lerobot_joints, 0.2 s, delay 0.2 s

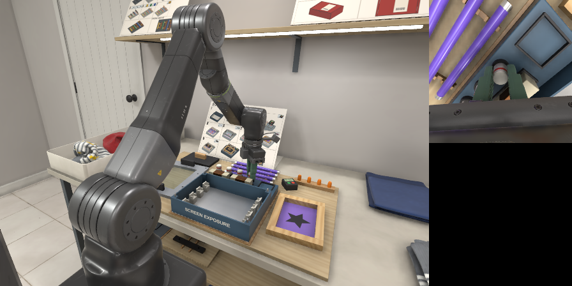R joints 0 48 81 0 52 45, 598 -64 868, 0 0 -100, -71 -70 0, 19. Torso joints 449. Base. Camera -158 -326 1286, 82 46 -34, 49 -87 0
{"j1.pos": 0.0, "j2.pos": 47.8, "j3.pos": 80.5, "j4.pos": 0.1, "j5.pos": 51.6, "j6.pos": 45.2, "grip.pos": 18, "t1.pos": 448.8, "forward.pos": 0.0, "left.pos": 0.0, "turn_left.pos": 0.0}

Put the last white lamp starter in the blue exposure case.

{"j1.pos": 0.1, "j2.pos": 47.9, "j3.pos": 80.5, "j4.pos": 0.1, "j5.pos": 51.5, "j6.pos": 45.1, "grip.pos": 27, "t1.pos": 449.5, "forward.pos": 0.1, "left.pos": 0.0, "turn_left.pos": 0.0}
